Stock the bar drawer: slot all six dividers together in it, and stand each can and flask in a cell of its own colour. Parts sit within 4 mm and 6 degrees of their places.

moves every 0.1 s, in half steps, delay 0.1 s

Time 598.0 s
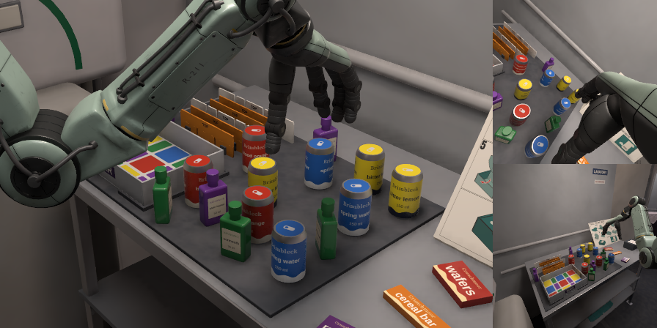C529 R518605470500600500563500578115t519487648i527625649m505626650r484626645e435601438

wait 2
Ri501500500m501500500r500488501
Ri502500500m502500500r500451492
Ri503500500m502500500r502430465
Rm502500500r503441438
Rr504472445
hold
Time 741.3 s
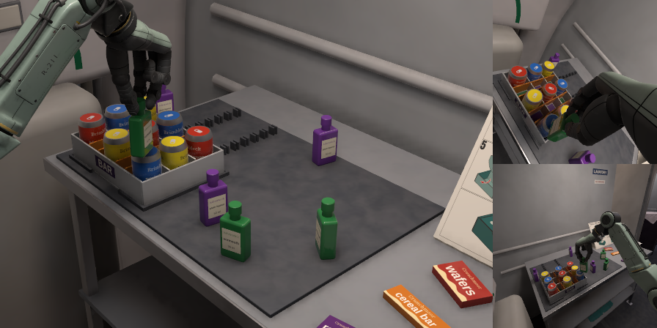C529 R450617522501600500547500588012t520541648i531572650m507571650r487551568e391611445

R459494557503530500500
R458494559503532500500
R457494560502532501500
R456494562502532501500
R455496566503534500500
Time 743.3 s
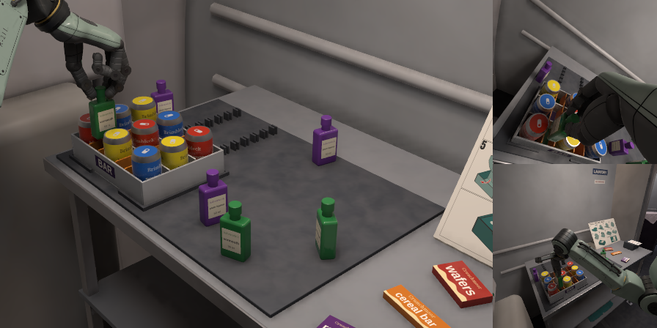C529 R429629552501600501587498550012t519541648i531572650m507571650r487552567e392610456

R498542499
R498544499
R500538500
R500530500
R500520500
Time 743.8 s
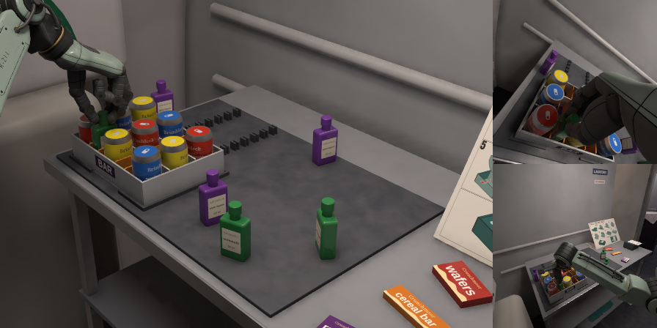C529 R429640552502600501587498550012t519541648i531572650m507571650r487552567e391611452

R500512500t500507498i499496499m500496498
R501506498t500502500i500499500m500499500
R501504498t500499500i500501500m500501500
hold
Ri500501500m500502500
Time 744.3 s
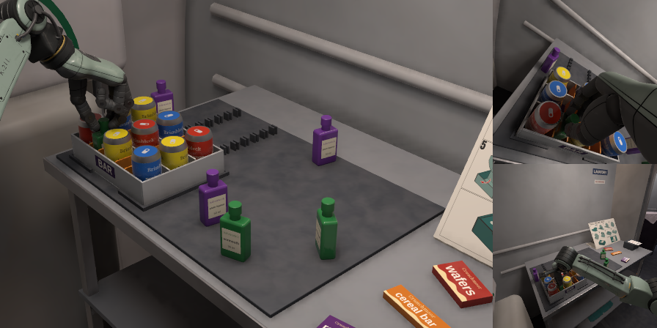C529 R429643552502600501587498550014t519539648i531573650m507572650r487552567e391611451

Rt500499500i500501500
Rt500497500i500504500m500504500
Rt500495500i500505500m500504500
Rt500497500r500500501
Rm500503500r500498505
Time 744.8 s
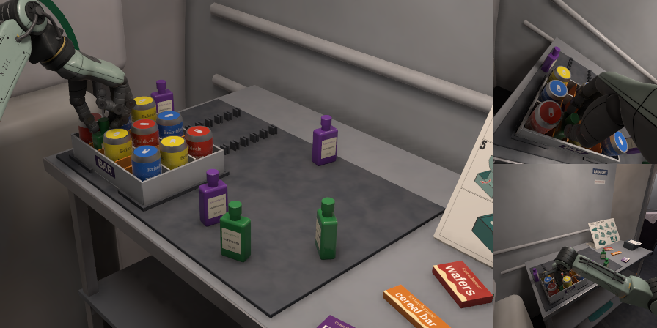C529 R429643552502600501587498550023t519535648i531577650m507576650r487552567e391611451

R500490500t500499500r500497508
R500462500r500497508
R505440496r500499506
R520434483500502500500m501500500r500500504
R539446465497504500500r500500503
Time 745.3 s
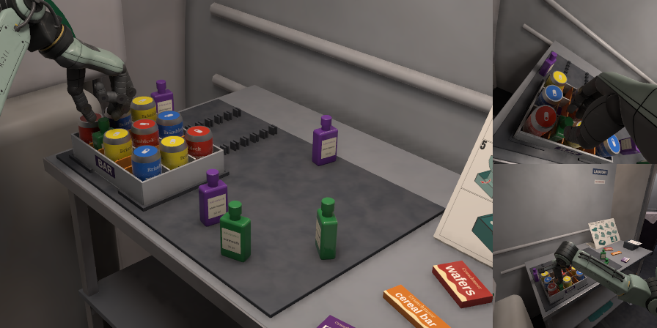C529 R430634551502600502587498550026t519534648i531578650m508579650r487548577e392611453

R560474447497506500500
R575498434500508500500
R581510426500508500500
R581512426500508500500
R580512428500508500500
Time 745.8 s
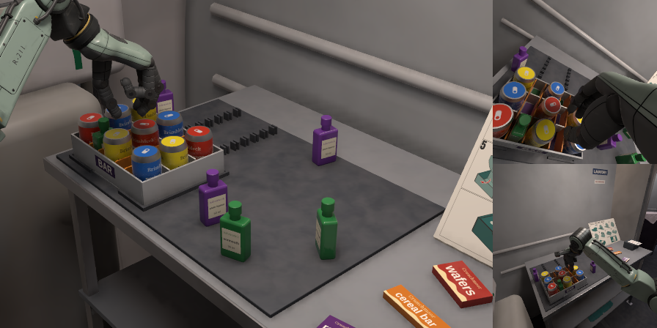C529 R449630534501600501590499544026t519534648i531578650m508579650r487548580e391611446

R582512429498508499500
R583512427498508499500
R583512427498508499500
R583512427498508499500
R576510432498508499500
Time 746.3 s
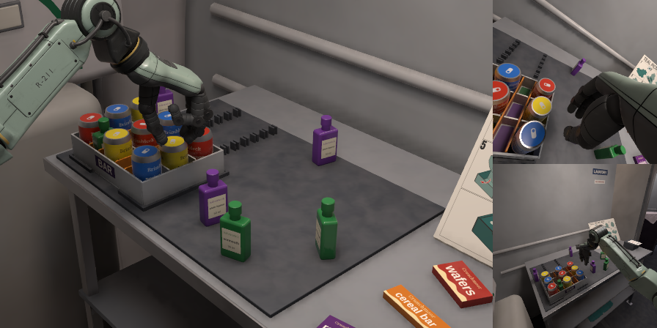C529 R472633514500600501593500538026t519534648i531578650m508579650r487548580e390611444

R561508446498506499500
R543506463498504499500
R520504483
R505500496
hold
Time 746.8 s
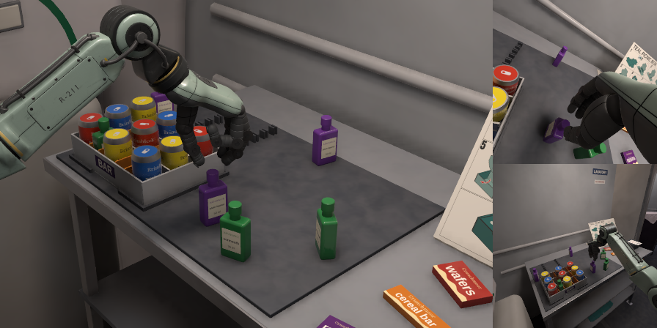C529 R484635503500600500594500534026t519534648i531578650m508579650r487548580e391611445

hold
R500514500
R500528500500502500500
R500534500
R500532500t500501500i500498500m500498500
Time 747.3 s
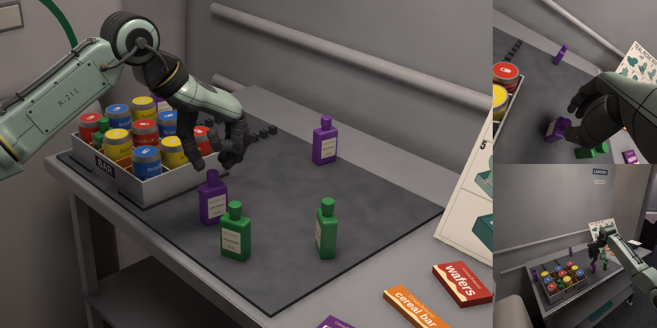C529 R484639503500600500594500533026t519534648i531578650m508579650r487548580e390611444

R498524499t500504500i500495500m500495500
R500514500
R500508500t500503500i500495500m500495500
Rt500503500i500495500m500495500
Rt500503500i500495500m500495500
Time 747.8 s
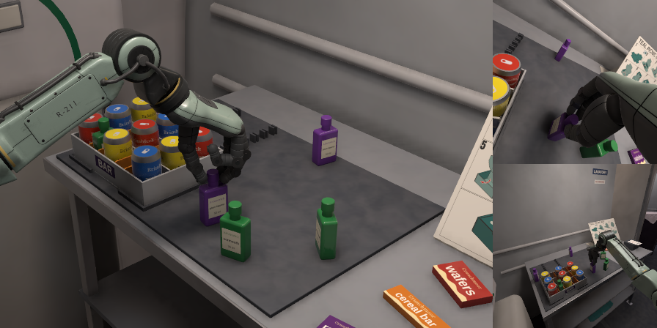C529 R484644503500600500594500533017t519537648i531573650m508573650r487548580e389611443

Rt500499500i499500500m500495500
Rt501502499i499498499m500499499
Rt501508498i499496498m499498498r500500498
Rt501510497r500500496
Rt501509498m500497499
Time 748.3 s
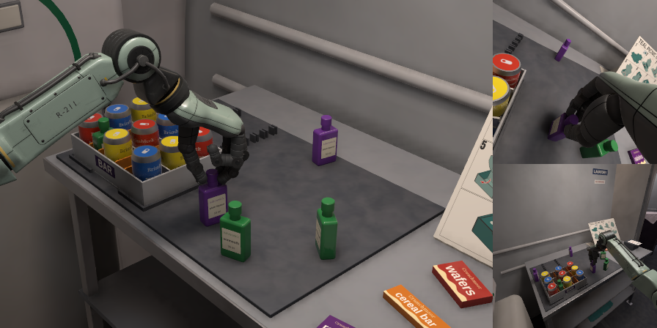C529 R484644503500600500594500533013t519538648i531571650m508570649r487548578e389611443

R499494502i499495499r500500496
R498472503m500497499r500500497
R493448510r500500497
R477434530500496500500t501509498i499494498r500501497
R460430553500494500500t501510497m500496498r500501497
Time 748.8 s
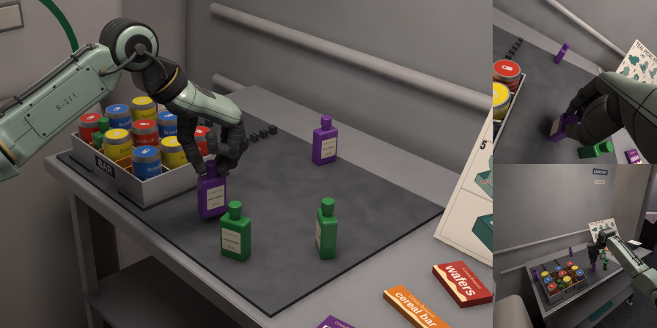C529 R482636505500600500594500534013t519539648i531571650m508570650r487549573e391611445

R453428565500494500500t501511497i499493498r500501497
R448432571500494500500t501512497i499493498m500495498r500501497
R445446576502494501500
R442464579500492503500r500501498
R438478586499492502500
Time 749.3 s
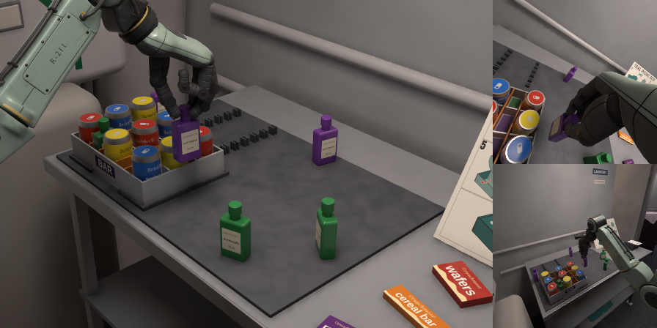C529 R469619524501600500592499539012t519539648i531571650m508570649r487550568e398610454

R435486589500492500500
R432490589502492501500
R434490591502492501500
R436492587502492501500
R440496583503492500500
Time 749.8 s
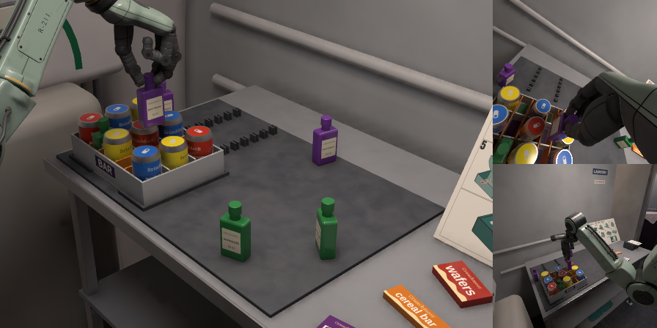C529 R451615549501600500589499546012t519539648i531571650m508570649r487551567e399608467

R451510565503494500500
R465520546502496501500
R483516522
R496504505502498501500
R501500498
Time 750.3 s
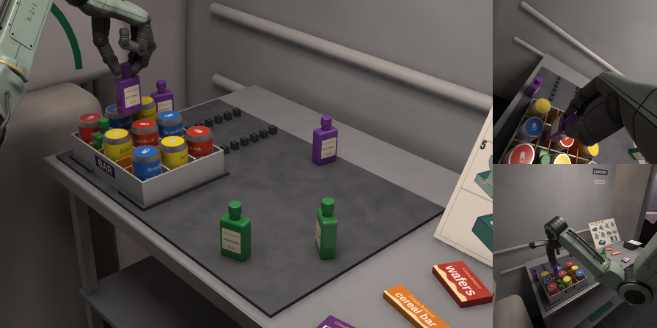C529 R441618562501600501587498549012t519539648i531571650m508570649r487551567e397607472

hold
hold
hold
R500512500500508500500
R500526500502512501500
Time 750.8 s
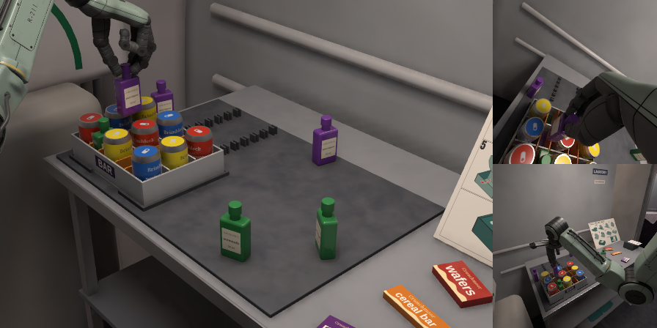C529 R441618562501600501587498549012t519539648i531571650m508570649r487551567e397607472

R500540500502508501500
R500550500
R500548500
R500542500
R500542500
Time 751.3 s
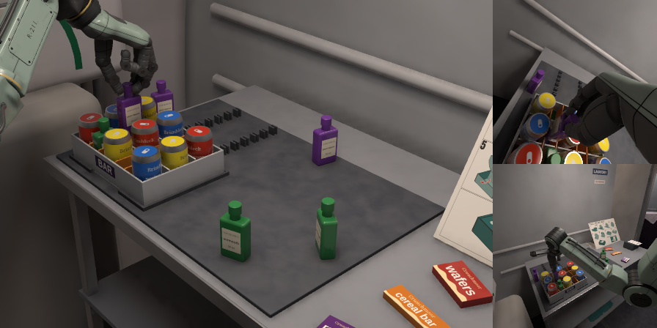C529 R441630562501600502590499544012t519539648i531571650m508570649r487551567e396608467

R500544500
R498540499
R498532499
R500522500
R500514500t501509498i499494498m500496499r500501500
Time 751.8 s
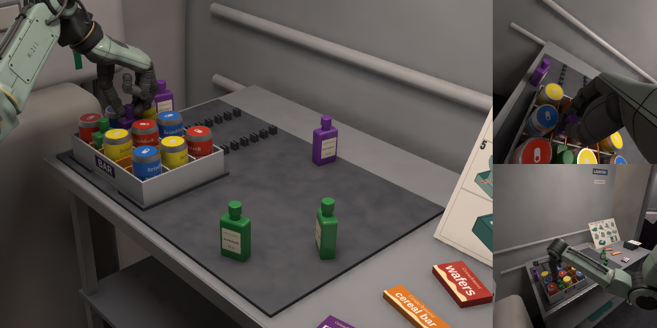C529 R441641562501600501590499544012t519539648i531571650m508570649r487551567e395609464

R500508500t500503499i500498499m500499499
Rt500499500i500501500m500501500r500499500
R501502498r500499500
Rt500499500i500501500m500501500
Ri500501500m500501500
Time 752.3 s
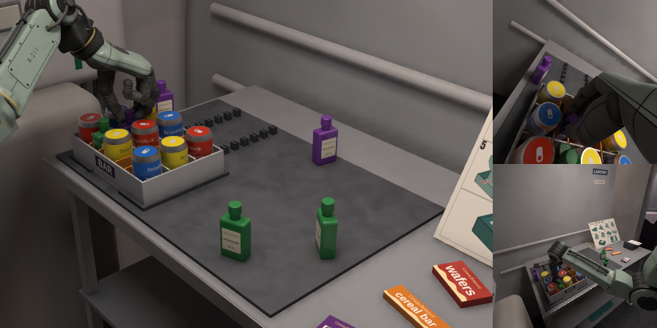C529 R441643562501600502590499544016t519537648i531573650m508571650r487551567e395609463

Rt500497500i500503500m500504500
Rt500494500i499507500m500507500r500499503
Rt501495500r500499506
Rt501498500i500503500r500499506
R500494500t501501500r500499507
R500470500r500499506
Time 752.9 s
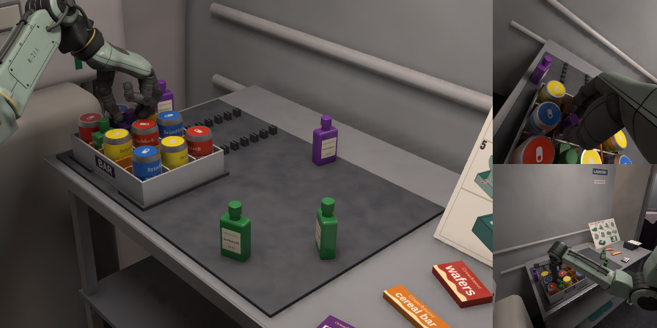C529 R441643562501600502590499544027t519532648i531579650m509578650r487549573e395609463

R504444501t500501500r500499505
R523436500500502500500
R547442498
R575468497498504499500
R596492495498504499500
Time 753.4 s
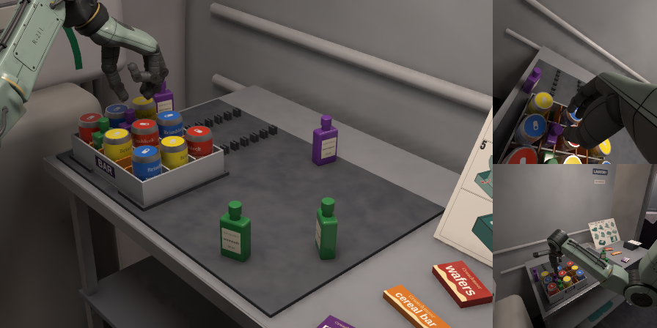C529 R448629561501600502590498543026t520533648i531579650m509578650r487548579e399607470

R605506494499504502500
R609508492500504500500
R608508494501504498500
R608508494501506498500
R610508493498506499500
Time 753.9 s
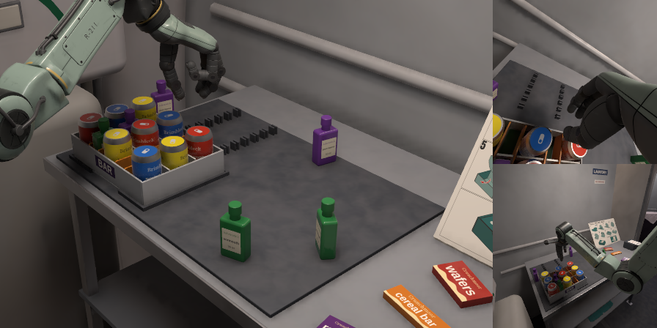C529 R477630560500600501592500540026t520533648i531579650m509578650r487548579e410604476

R609510495498504499500
R609510495501504498500
R608508494501504498500
R608506494500506497500
R608508494
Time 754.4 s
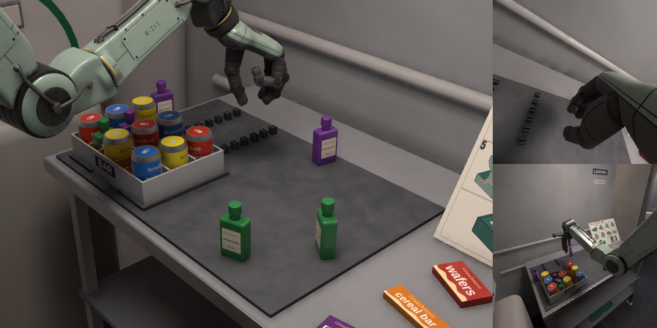C529 R508633558499600500593501536026t520534648i531579650m509578650r487548579e427596483

R608510494501504498500
R605508494501504498500
R586506495501504498500
R562504497501504498500
R530502500
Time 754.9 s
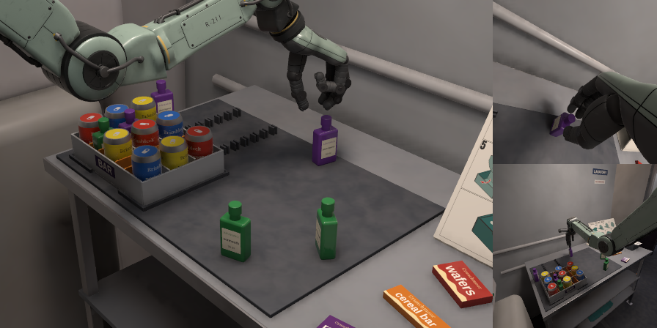C529 R535635556499600500595501532026t520534648i531579650m509578650r487548579e443584488

R507500500
hold
hold
R499516502
R500530500498498499500
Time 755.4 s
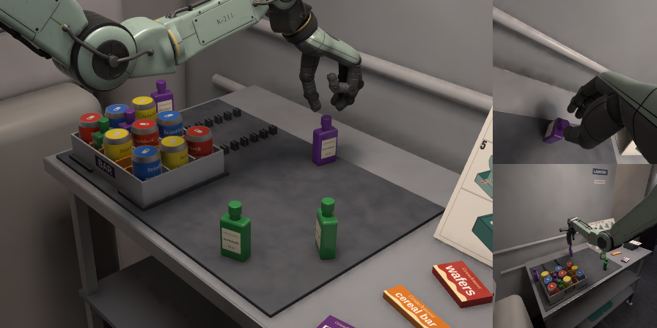C529 R537635556500600500595500531026t520534648i531579650m509578650r487548579e443584488

R500534500
R499532502t500501500i500497500m500499500
R499524502t500504500i500494500m500495500
R500514500t500504500i500494499
R500506500t500504500i500494499m500495500
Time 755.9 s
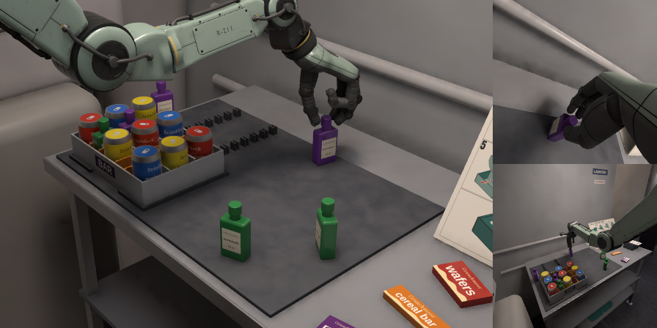C529 R537643556500600500595500532023t520535648i531576650m509577650r487548579e443584488

Rt500504500i500494500m500495500
Rt500501500i500496500m500495500
Ri499500500m500499500
Rt500505499i499499499m499499499
Rt501511497i499497499m499497498r500500497
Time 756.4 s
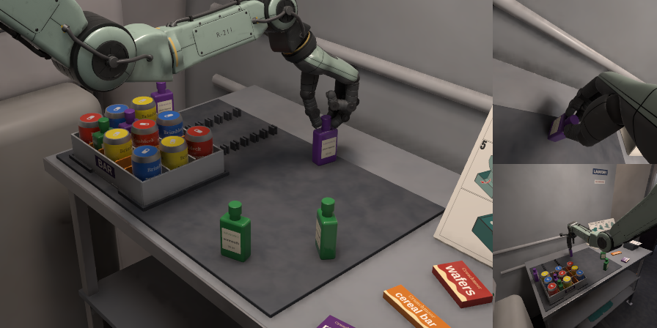C529 R537644556500600500595500532015t520537649i531570650m509571650r487548579e443584488

Rt501512497i499495498m499496498r500500496
Ri499494498m500494498
R500496500r500500496
R498476499t501510497i499494498
R490452497t501511497r500500497
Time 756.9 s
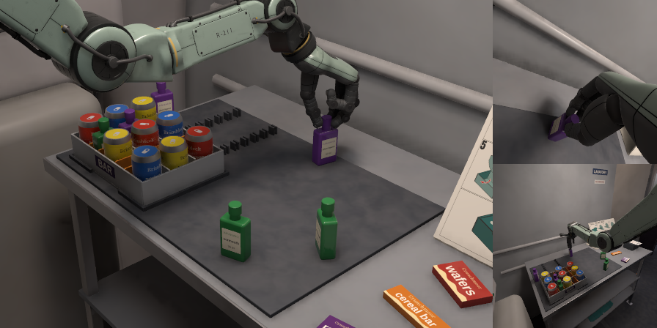C529 R537643556500600500595500532012t520539648i531570650m508571650r487548574e443584488

R468446493500498500500r500501497
R444452485500496500500t501512497i499493498r500501497
R424460480500496500500r500501497
R410464480500494500500
R404466478499494502500m500494497r500501498
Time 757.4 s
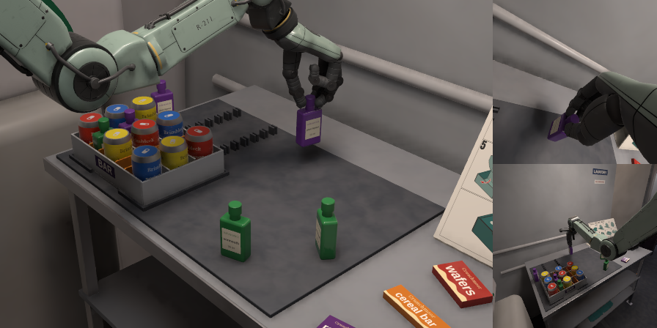C529 R523630553501600501594499535012t520540648i531570650m508571650r487549569e431594481

R403466476499494502500
R401466478499494502500
R400466477499494502500r499502499
R400470477499494502500
R398476476499494502500
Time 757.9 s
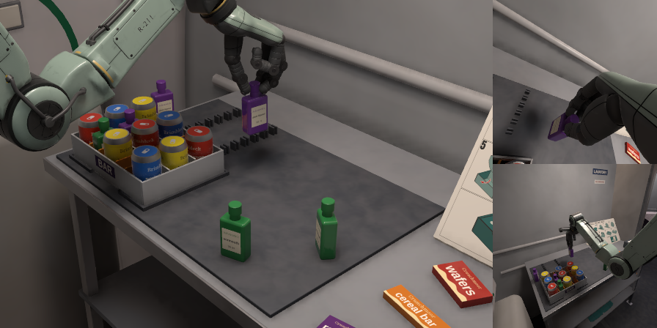C529 R496620546502600501592498540012t520539649i531570650m508571650r486551567e416603472

R397482477499494502500
R395488476498494503500
R395492476498492503500
R395492476499492502500
R398492476499494502500
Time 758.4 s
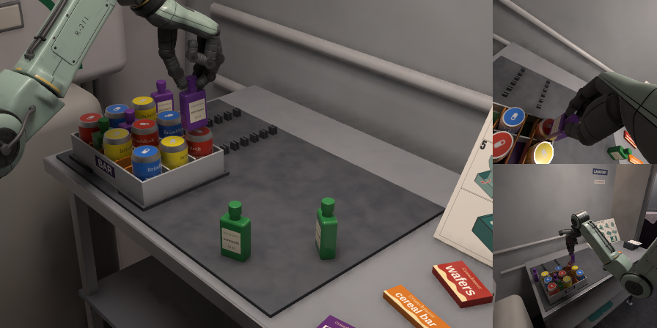C529 R468616540502600501589498546012t520539649i531570650m508571650r486552567e401609461

R398496476499494502500
R416508479
R438520486499496502500
R465520493
hold
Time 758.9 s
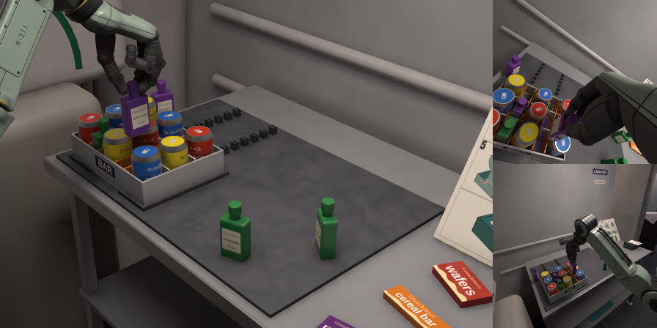C529 R446618534502600501587498550012t520539649i531570650m508571650r486552567e392611450

hold
R500500500
hold
hold
R500512500500502500500
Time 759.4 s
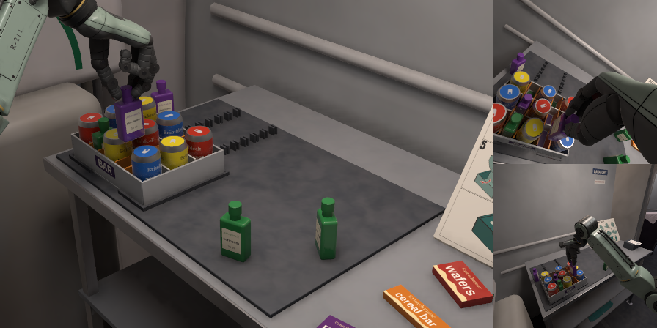C529 R445618534502600500587498550012t520539649i531570650m508571650r486552567e392611450

R500528500499504502500
R500542500499504502500
R500552500
R498548499
R498542499
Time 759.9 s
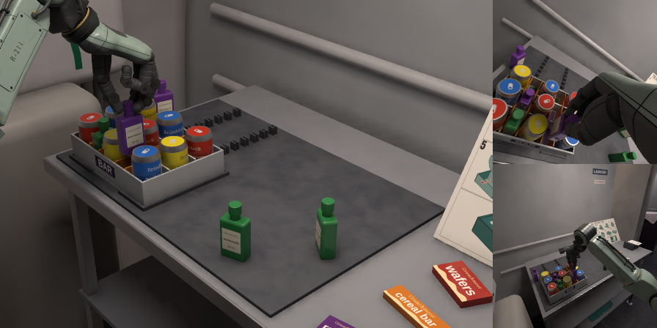C529 R445628534501600500588499547012t520539649i531570650m508571650r486552567e390611445

R500542500
R500546500
R500540500
R500532500
R500522500
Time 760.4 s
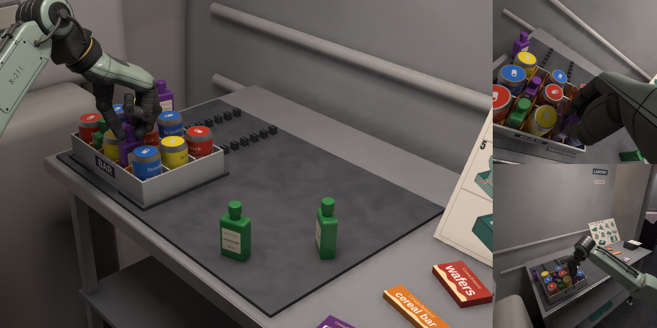C529 R445640534501600500588499547012t520539649i531570650m508571650r486552567e388611441

R500514500t500509497i499495498m500496498
R500508500t500503499i500498499m500499499
Rt500499500i500501500m500501500
R498502499
Rt500499500i500501500
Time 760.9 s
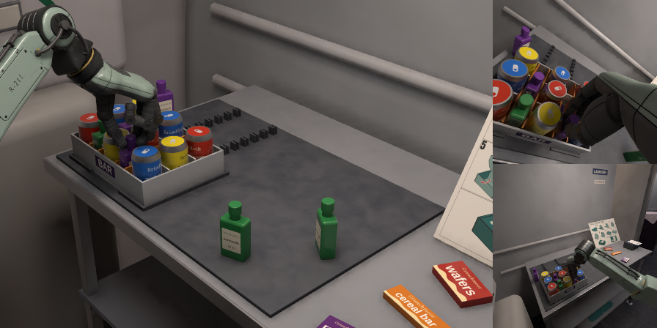C529 R445643534501600500588499547013t519539648i532570650m509572650r486552567e388611440

Rt500499500i500501500m500501500
Rt500497500i500503500m500503500
Rt500494500i500508500m500507500r500498503
Rt500496500i499507500m500507500r501497507
Rm500504500r501497508
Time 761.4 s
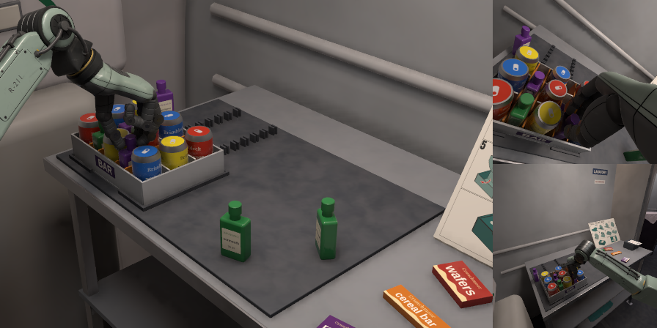C529 R445643534501600500588499547024t519534649i532577650m508577650r486551569e388611440

R500494500i499501500r501498507
R500472500t500501500r500500506
R503448500m500499500r500500504
R517436490500494500500
R533442480500490500500
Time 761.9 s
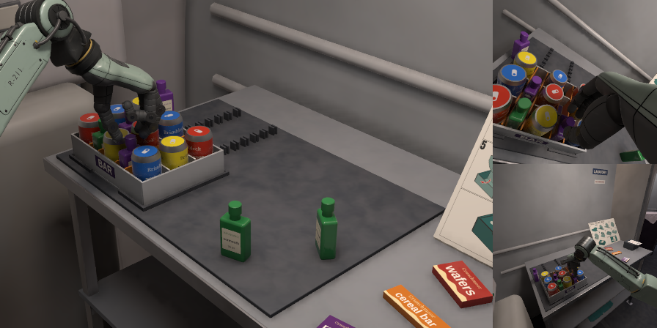C529 R445635534501600500588499548026t519534649i531579650m508579650r487548579e389611443

R553464467500484500500
R565490457499480502500
R572502454500478500500
R572504454500478500500
R573506453498478499500
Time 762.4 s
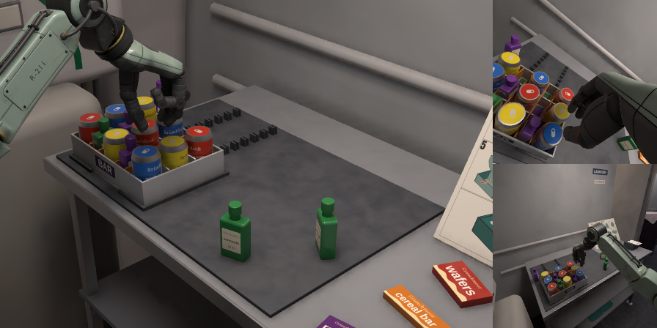C529 R462629523500600501578499563026t519534649i531579650m508578650r487548579e390611444

R575506454498476499500
R576506452500476500500
R580508448500476500500
R585508444500474497500
R588508444498472499500
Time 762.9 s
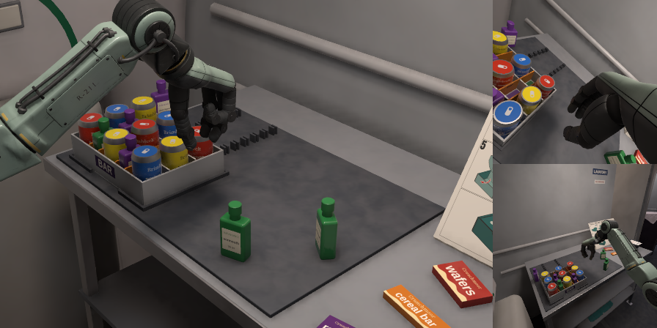C529 R483631510500600501561499579026t519534649i531579650m508578650r487548579e401610449

R587506445498474499500
R587506445498474499500
R587508445498472499500
R588506444500472500500
R587506445500474500500
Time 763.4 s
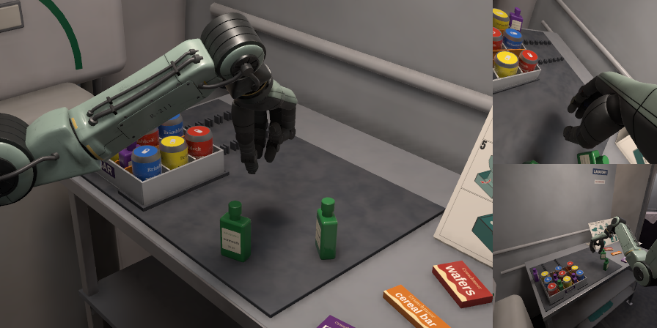C529 R508633494500600500537499593026t519534649i531579650m508578650r487548579e424605449

R587506445498474499500
R581506449498476499500
R563504460498480499500
R542502471498486499500
R521500486
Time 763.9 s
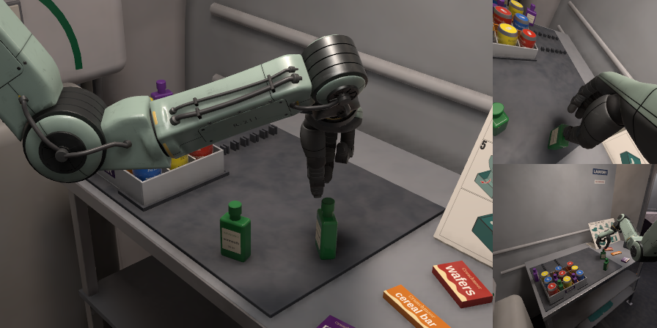C529 R528635481500600500516500599026t519534649i531579650m508578650r487548579e446594446

hold
hold
R497500500500500500500
R500504500
R500516500
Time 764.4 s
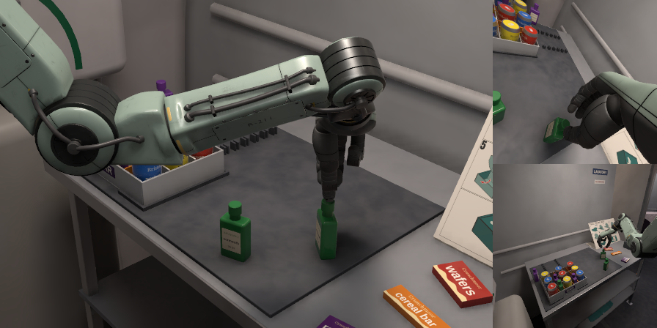C529 R530635480500600500514500599026t519534649i531579650m508578650r487548579e446594446

R499528502498502499500
R499534502
R499532502t500502500i500498500m500498500
R500524500t500505500i500495500m500495500
R500514500
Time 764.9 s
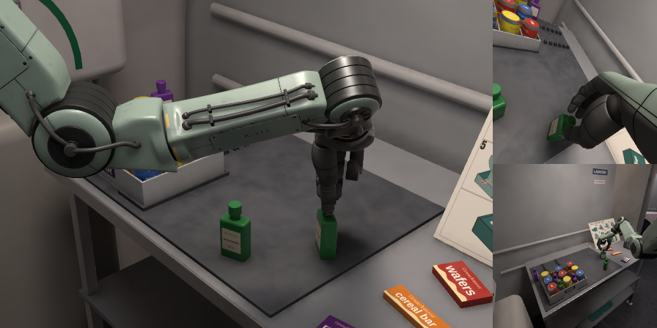C529 R530643480500600499515501599024t519535649i530578650m508577650r487548579e445595446

R500506500t500504500i500495500m500495500
Rt500504500i500495500m500495500
Rt500499500i500495500m500495500
Ri500501500m500498500
Rt501506498i500498499m500499499
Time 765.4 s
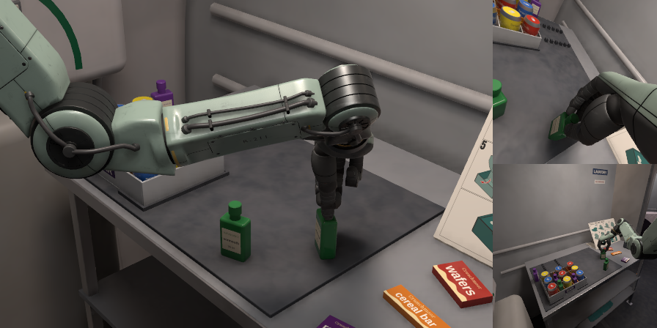C529 R530644480501600500515500599015t519537649i531572650m509570650r487548579e445595446

Rt501513497i499497499m499498499r500500497
Rt501513497i499494498m499497498r500500496
Rt501509498i499495498
R500494500i499494498m500496498r500500497
R498472503r500500497
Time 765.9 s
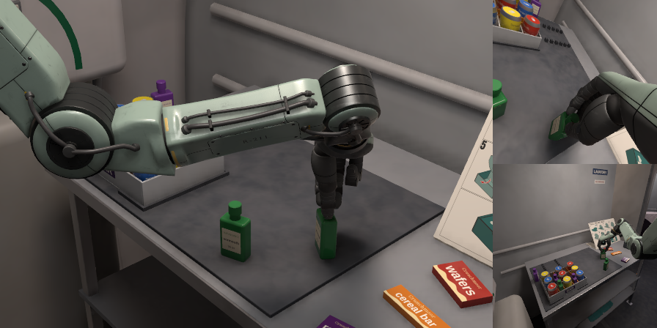C529 R530644480500600500515500599012t519540648i531573650m508571649r487548576e445595446

R493450510500504500500r500500497
R475446529500510500500r500501497
R457454550502514501500t501510497i499493498r500501497
R442466567500520500500t501511497m500495498r500501497
R434474578500524500500r500501497
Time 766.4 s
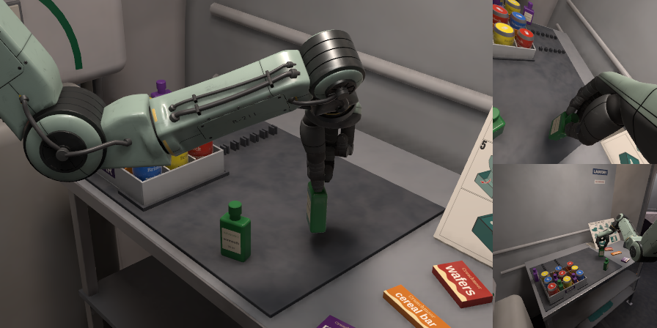C529 R523632488500600500524500597012t519540648i531572650m508571649r487549571e437599450

R430476582502524501500i499493498
R431476581503524500500r500501498
R432476579501524498500r499502499
R432476579500524500500
R431476581502524501500
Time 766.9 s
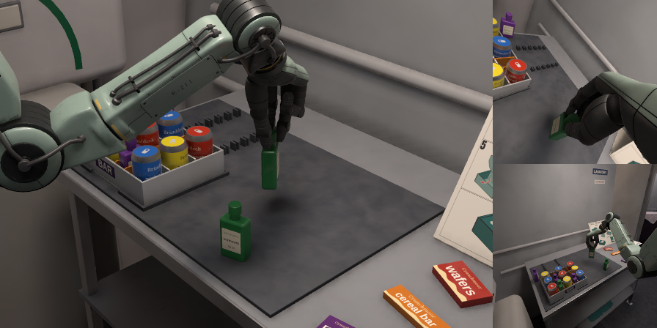C529 R504625510501600500546500589012t519540648i531572650m508570649r486551567e420606456

R431478581503524500500
R432478579503524500500
R432478579502524501500
R431480581502524501500
R431484581502524501500
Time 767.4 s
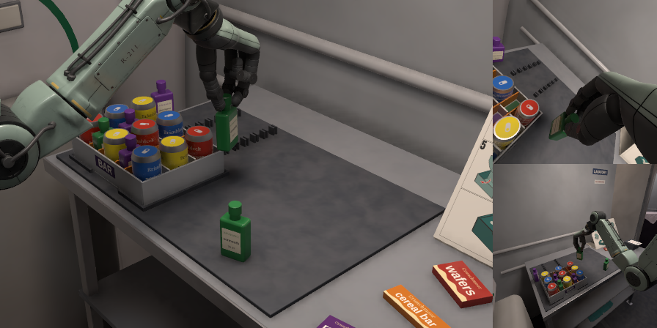C529 R485619533501600500566499575012t519540648i531572650m508570649r486552568e411607462

R431488581500526500500
R430490582500526500500
R430492582503524500500
R431492581503524500500
R431494581502524501500
